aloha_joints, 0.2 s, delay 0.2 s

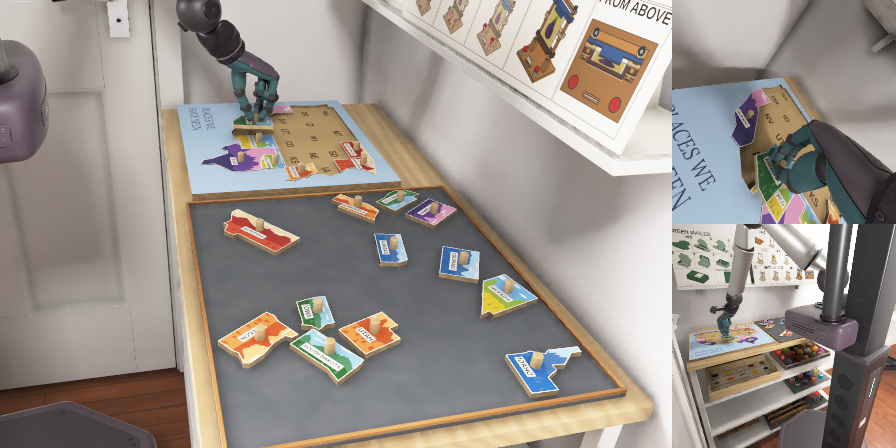R joints -53 54 -22 101 16 -6 10, 524 290 59, 2 -6 -100, 96 28 0, 3, tips 15 38 124, 24 55 125, 6 57 125, -10 43 56, -22 42 51. Torso joints 720. Base. Camera 165 -879 511, 37 79 -49, 92 -39 6
[-0.925, 0.936, -0.388, 1.766, 0.287, -0.096, 0.180, 0.04, 0.015, 0.038, 0.124, 0.024, 0.055, 0.125, 0.006, 0.057, 0.125, -0.010, 0.043, 0.056, -0.022, 0.042, 0.051, 0.720, 0.000, 0.000, 0.000]

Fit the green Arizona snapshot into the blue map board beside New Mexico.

[-0.945, 0.985, -0.387, 1.689, 0.292, -0.067, 0.180, 0.00, 0.015, 0.046, 0.121, 0.022, 0.050, 0.123, 0.006, 0.054, 0.123, -0.010, 0.043, 0.056, -0.022, 0.042, 0.051, 0.720, 0.000, 0.000, 0.000]
